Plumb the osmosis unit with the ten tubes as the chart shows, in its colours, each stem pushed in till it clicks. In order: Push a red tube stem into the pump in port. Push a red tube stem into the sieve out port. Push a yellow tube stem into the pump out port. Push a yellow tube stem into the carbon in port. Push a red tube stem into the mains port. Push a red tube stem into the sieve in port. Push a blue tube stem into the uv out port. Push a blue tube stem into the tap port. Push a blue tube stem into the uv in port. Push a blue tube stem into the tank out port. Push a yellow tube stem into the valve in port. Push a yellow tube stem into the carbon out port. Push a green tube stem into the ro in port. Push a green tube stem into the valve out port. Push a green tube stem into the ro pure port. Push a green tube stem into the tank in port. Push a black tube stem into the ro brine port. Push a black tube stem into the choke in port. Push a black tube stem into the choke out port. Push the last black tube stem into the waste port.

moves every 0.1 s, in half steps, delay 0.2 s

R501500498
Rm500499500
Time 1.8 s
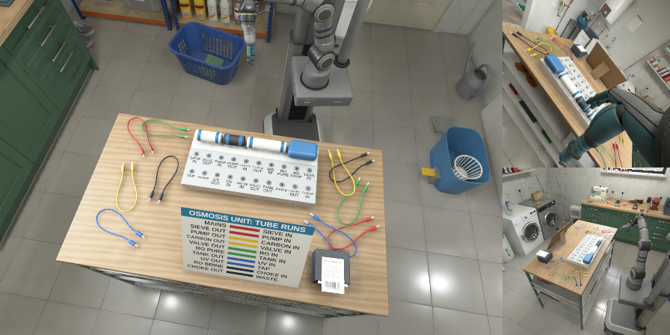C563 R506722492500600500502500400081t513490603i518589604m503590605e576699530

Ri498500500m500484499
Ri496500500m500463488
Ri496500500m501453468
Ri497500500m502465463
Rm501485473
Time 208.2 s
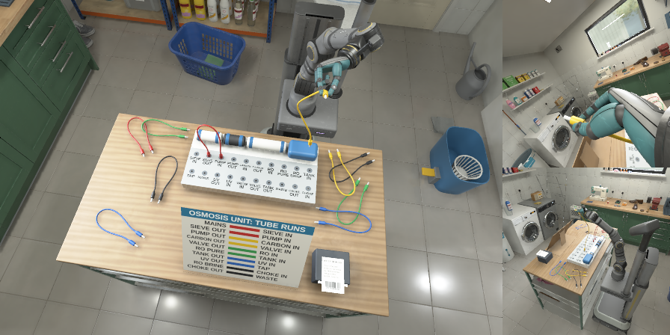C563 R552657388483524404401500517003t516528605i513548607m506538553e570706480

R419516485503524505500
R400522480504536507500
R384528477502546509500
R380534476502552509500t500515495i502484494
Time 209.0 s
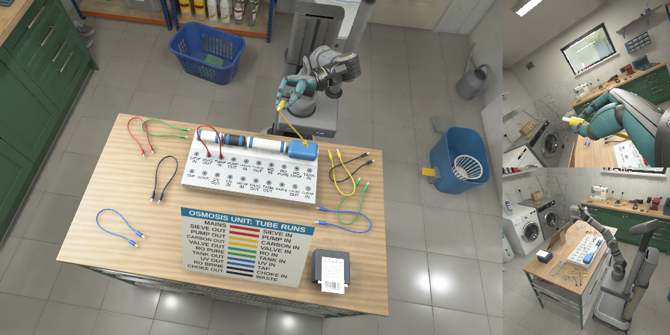C563 R519666383443523421418493557003t513527605i517548607m506538553e565712464

R415592520490552497500t505526489i503474486
R417590508490548493500i504475487
R431588478491538493500
R456586456495524495500
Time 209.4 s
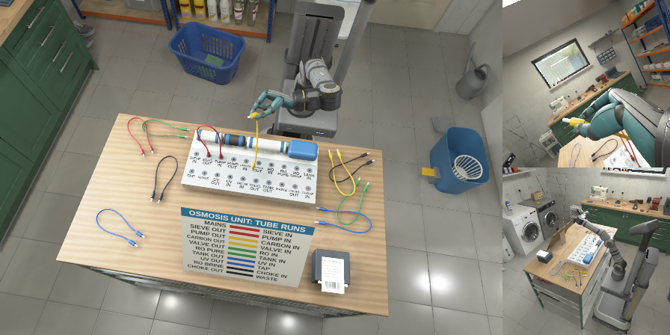C563 R503682386421520442440497580003t513527605i514547606m506538553e561715460

R480588459501510496500t503523491i504478490
R494590477507500496500t503516495i503485494
R498584499521494493500t502513496i502487495e481458553
R498578506537486486500t503516495i502484494
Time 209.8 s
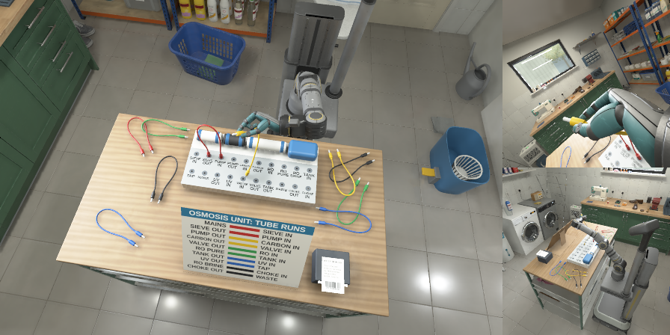C563 R497697380416522450449499586003t514527605i514547606m506538553e559721452

R497568503551482481500t503519493i502482492
R496564501558478477500t503521492i503480491
R495562503558478477500t503523491i503477489
R494562507558478477500t503525490i503475488
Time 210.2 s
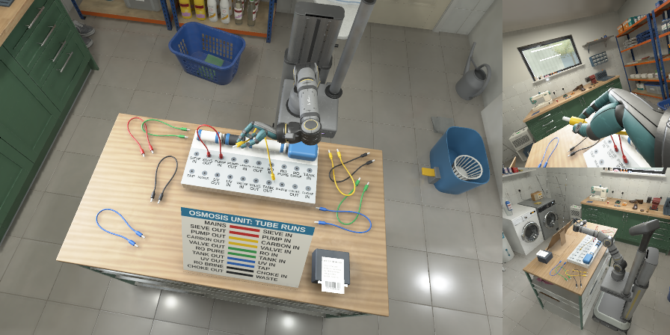C563 R497711381424542451440482578003t514527605i515548606m506538553e556716460

R493562510558478477500t503526489
R492562512560478478500t503524490i504477489
R489562516560478478500t502521492i503479491
R488560520558478477500t502519493i503481492
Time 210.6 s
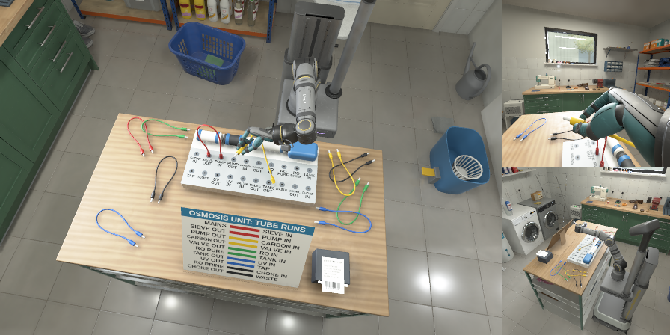C563 R497723383437568462427465559002t515528605i514548606m506538553e555714464

R487558525558478477500t501513496i502487495
R486556527558478477500t501516495i502484494
R485556531560478478500t501513496i502486495
R484554533560478480500e483502510
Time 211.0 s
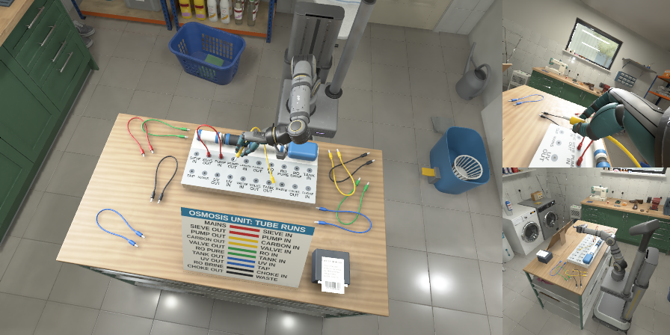C563 R495734387451586482415459534003t515527605i513548606m506538553e554713466

R484554535560478480500t501514496
R483552537558478477500
R483552537558478477500
R483552537558478477500
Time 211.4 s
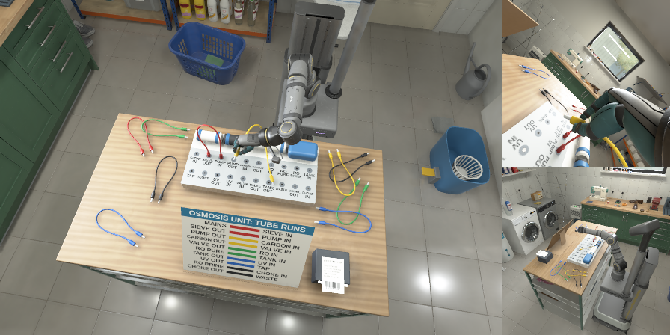C563 R493744394463593510408463507003t515527605i514548606m506538553e551714467

R486556534560478480500
R487560532560478480500
R488564528560478478500
R489564526558478477500t499514496
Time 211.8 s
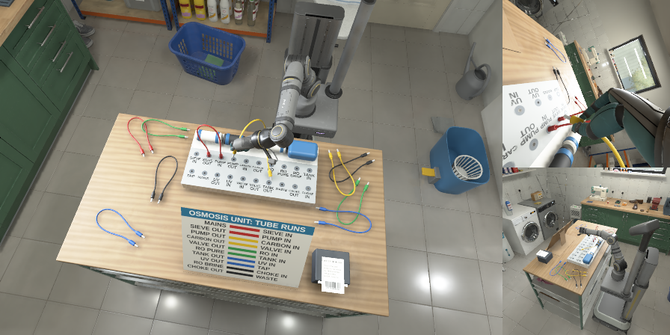C563 R491754401472588538404477483003t516527605i514548606m506538553e548715466

R491566518552480479500
R494566513540484484500
R498562508526490491500e479520486
R499554504
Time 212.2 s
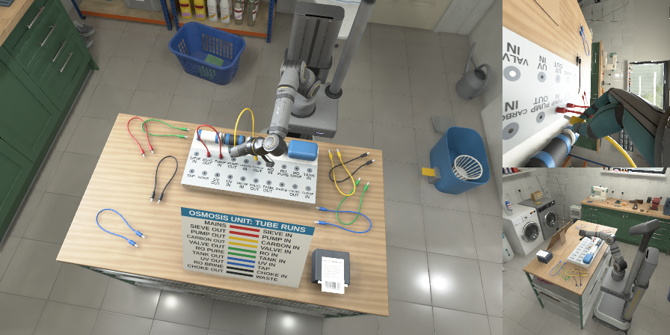C563 R489765406476575562406497467003t515527605i514548606m506538553e545719463

R499540502
R498522499
hold
hold
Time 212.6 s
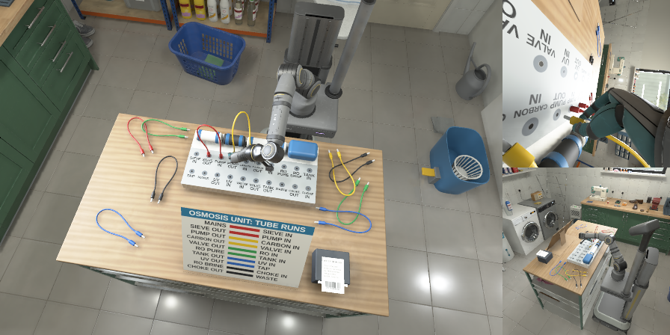C563 R489773406476572565406500465003t515527605i514548606m506538553e542721462

hold
hold
Rt498514495
hold
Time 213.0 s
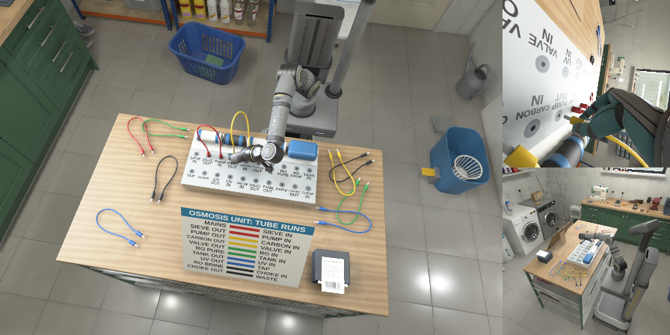C563 R489773406476572565406500465003t515527605i514548606m506538553e542721462

hold
R502504499
R507510496
R507514496t502514496
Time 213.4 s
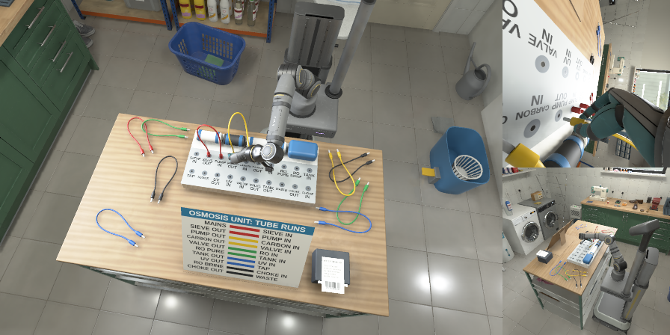C563 R489773406476572565406500465003t513527605i514548606m506538553e542721462

R502512499
R495508503
R493506504
R493506504
